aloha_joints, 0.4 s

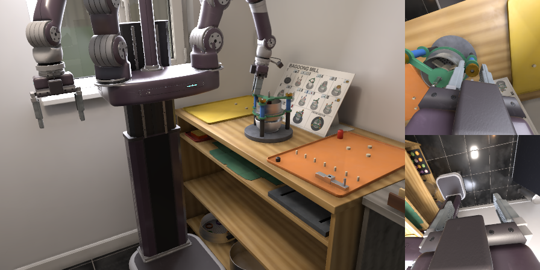R joints 43 -2 33 113 0 36 -43, 273 -389 300, 0 0 -100, 0 -100 0, 94. L joints 97 18 40 102 -13 30 157, -2 474 191, -9 -18 -98, -89 45 0, 38. Torso joints 873. Base. Camera 1229 -448 572, -83 42 -36, 47 88 -5
[1.701, 0.312, 0.698, 1.784, -0.224, 0.524, 2.744, 0.41, 0.757, -0.028, 0.572, 1.975, 0.000, 0.623, -0.757, 1.00, 0.873, 0.000, 0.000, 0.000]

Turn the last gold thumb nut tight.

[1.699, 0.311, 0.694, 1.782, -0.220, 0.531, 2.743, 0.00, 0.757, -0.028, 0.572, 1.976, 0.000, 0.623, -0.757, 1.00, 0.873, 0.000, 0.000, 0.000]
